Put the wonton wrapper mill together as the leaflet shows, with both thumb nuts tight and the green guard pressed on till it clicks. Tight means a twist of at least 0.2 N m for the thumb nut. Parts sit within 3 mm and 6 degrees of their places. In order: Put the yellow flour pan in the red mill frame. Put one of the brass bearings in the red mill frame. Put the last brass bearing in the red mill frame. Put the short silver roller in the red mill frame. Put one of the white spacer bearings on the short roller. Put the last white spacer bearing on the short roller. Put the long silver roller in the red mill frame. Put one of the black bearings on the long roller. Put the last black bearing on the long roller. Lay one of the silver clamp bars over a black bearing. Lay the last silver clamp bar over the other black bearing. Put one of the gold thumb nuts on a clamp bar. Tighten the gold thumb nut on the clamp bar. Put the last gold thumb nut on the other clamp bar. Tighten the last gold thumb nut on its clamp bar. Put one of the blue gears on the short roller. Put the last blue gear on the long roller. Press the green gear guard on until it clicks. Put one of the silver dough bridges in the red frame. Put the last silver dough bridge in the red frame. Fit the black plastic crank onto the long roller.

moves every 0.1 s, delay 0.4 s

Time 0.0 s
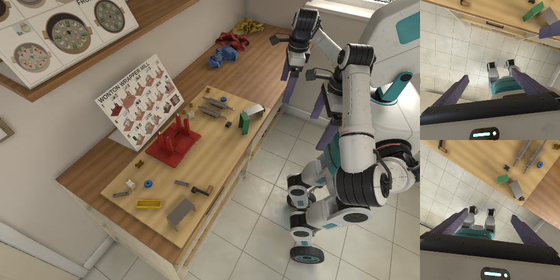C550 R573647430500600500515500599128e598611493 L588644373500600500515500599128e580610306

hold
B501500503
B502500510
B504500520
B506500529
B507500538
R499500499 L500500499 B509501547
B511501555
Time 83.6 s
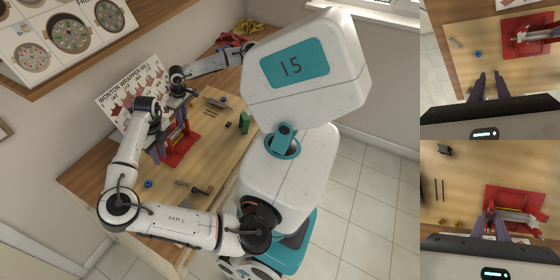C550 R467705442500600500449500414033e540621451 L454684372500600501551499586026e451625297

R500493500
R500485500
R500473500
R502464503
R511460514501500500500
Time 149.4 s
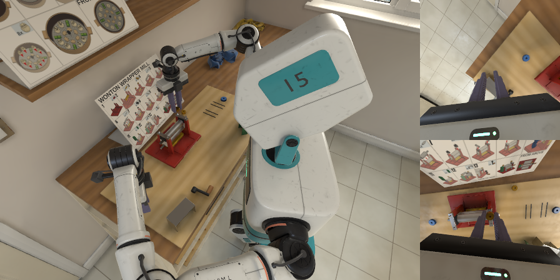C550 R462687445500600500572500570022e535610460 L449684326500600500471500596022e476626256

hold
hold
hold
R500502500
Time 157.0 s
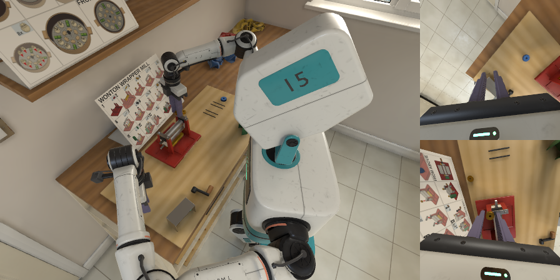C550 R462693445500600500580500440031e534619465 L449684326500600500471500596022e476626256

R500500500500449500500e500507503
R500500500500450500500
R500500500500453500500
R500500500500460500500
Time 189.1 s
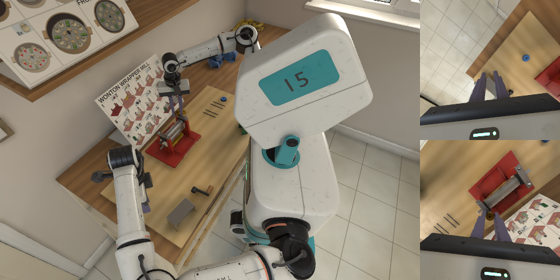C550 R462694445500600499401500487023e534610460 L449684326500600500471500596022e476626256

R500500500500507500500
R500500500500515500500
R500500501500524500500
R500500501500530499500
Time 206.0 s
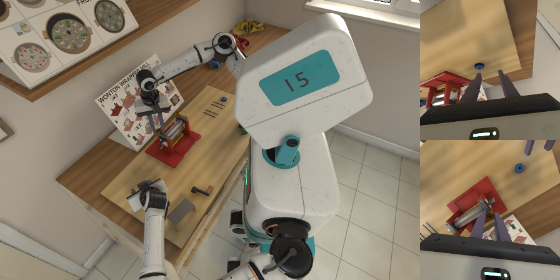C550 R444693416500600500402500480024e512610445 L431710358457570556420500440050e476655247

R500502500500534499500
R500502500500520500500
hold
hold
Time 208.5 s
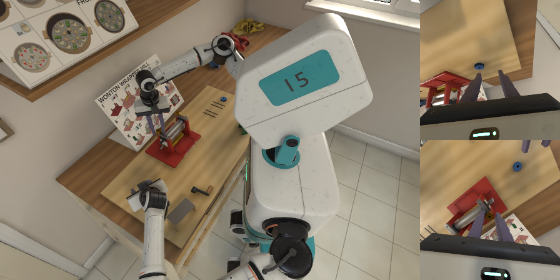C550 R444693416500600500410500456031e511615448 L431710358457570556420500440050e476655247

R500500500500449500500e501508505
R500499500499449500500
R501500500499448500500
R501500500500448501500e501499501
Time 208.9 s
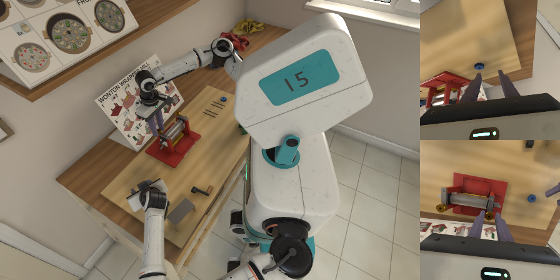C550 R444693416500600500468500405031e511618449 L431710358457570556420500440050e476655247

R500500500500449501500
R500500500500449500500
R500501500500448500500e500499499
R500500500500448500500
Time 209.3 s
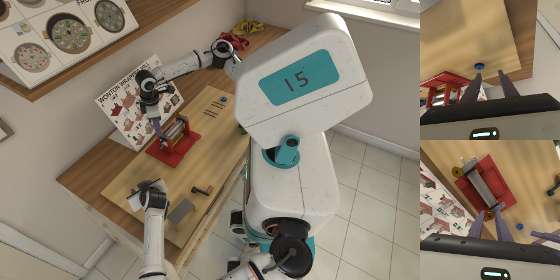C550 R444693416500600500546500411031e511620451 L431710358457570556420500440050e476655247

R500499500500448500500
R500500500500449500500
R500500500500449500500e500498499
R500500500500448500500
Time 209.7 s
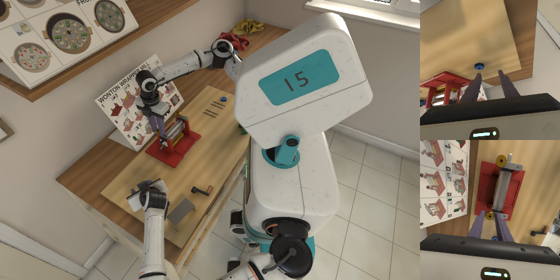C550 R444693416500600500596500471031e511620450 L431710358457570556420500440050e476655247

R500499500500448500500
R500500501500449500500e500500500
R500500500500449500500
R500500500500448500500
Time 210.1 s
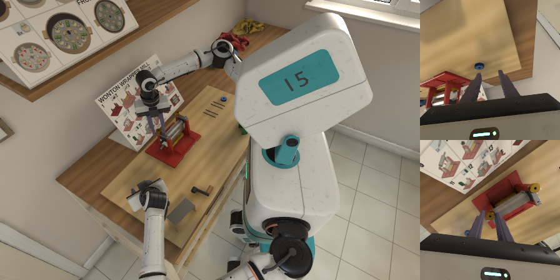C550 R444693415500600500588500548031e511620450 L431710358457570556420500440050e476655247

R500500500500451500500
R500500500500459500500
R500500500500469500500
R500500500500481500500
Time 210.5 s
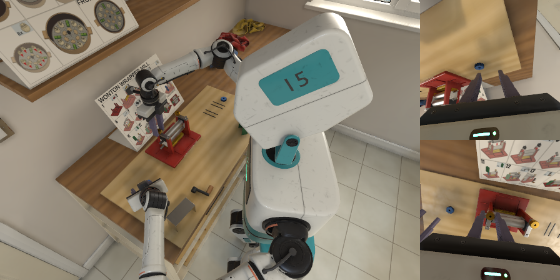C550 R444693416500600500527500596031e511620451 L431710358457570556420500440050e476655247

R500500500500491500500
hold
hold
R500500500500500501485
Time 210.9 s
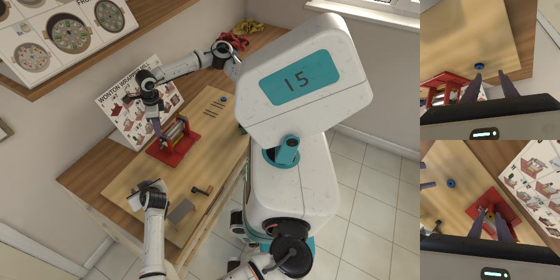C550 R444693416500600499479501598031e510621451 L431710358457570556420500440050e476655247

hold
R500500500500500500500
R500500499
R500500499500501500500
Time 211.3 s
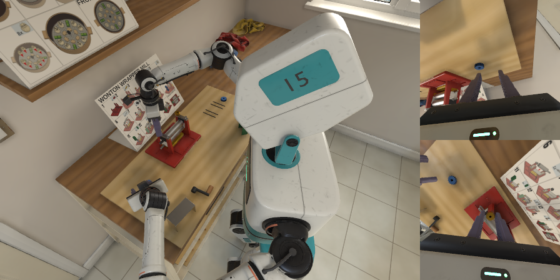C550 R444693416500600499476501597031e510621451 L431710358457570556420500440050e476655247

R500500499500512500492e499502500
R500500499500526500500
R500500499500539500500
R500500499500548500500e500495498
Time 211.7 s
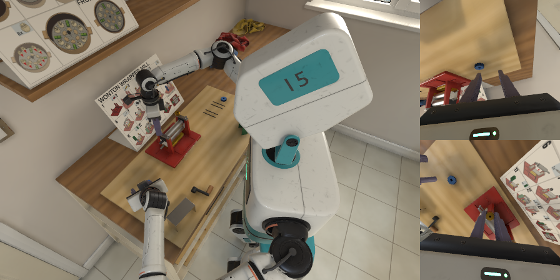C550 R444693416500600500476500597023e511621451 L431710358457570556420500440050e476655247

R500500499499552500500
R500500499499553500500
R500500499500553500500
R500500499500553500500e500495497
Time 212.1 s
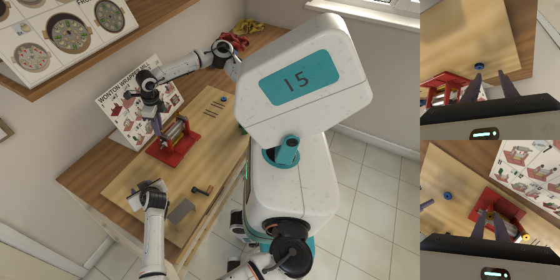C550 R444693416500600500532500595022e511620451 L431710358457570556420500440050e476655247

R500500499499553500500
R500500499499552500500
R500500499500552500500
R500500499500553500500e501494496
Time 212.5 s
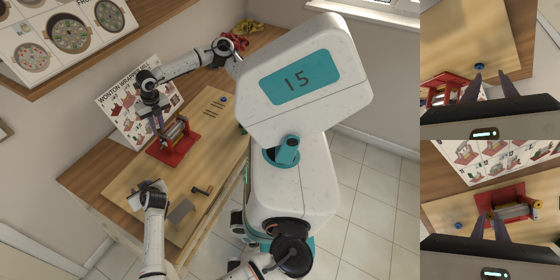C550 R444693416500600500591500542022e511617449 L431710358457570556420500440050e476655247

R500500499499553500500
R500500499499553500500
R500500499500553500500
R500500499500553500500e499498498
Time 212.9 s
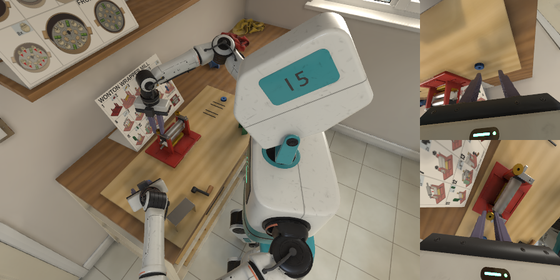C550 R444693416500600500593500463022e512613447 L431710358457570556420500440050e476655247

R500500499500552500500e499502501
R500500499499552500500e499502501
R500500499500553500500e499501500
R500500499500553500500e499500499
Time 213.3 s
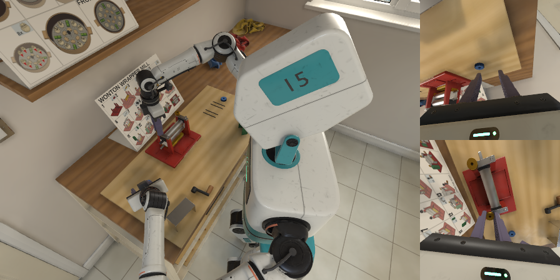C550 R444693416500600500536500407022e512610445 L431710358457570556420500440050e476655247

R500500499499553500500e500501501
R500500499500553500500
R500500499500553500500e500501501
R500500499499552500500
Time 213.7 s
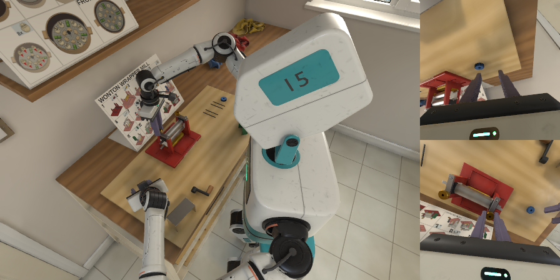C550 R444693416500600500467500406022e512610445 L431710358457570556420500440050e476655247

R500500499499552500500e500503502
R500501499500553500500
R500501499500553500500e500501501
R500501499500552500500e499502502
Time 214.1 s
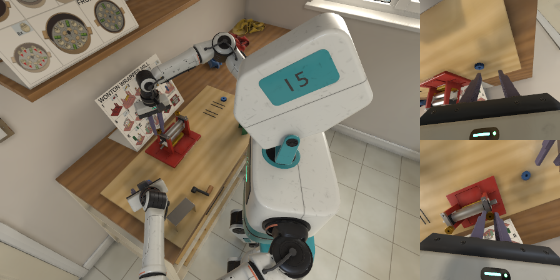C550 R444693416500600500405500469022e512610445 L431710358457570556420500440050e476655247

R500501499499546500500
R500500499499538500500
R500500499500524500500
hold
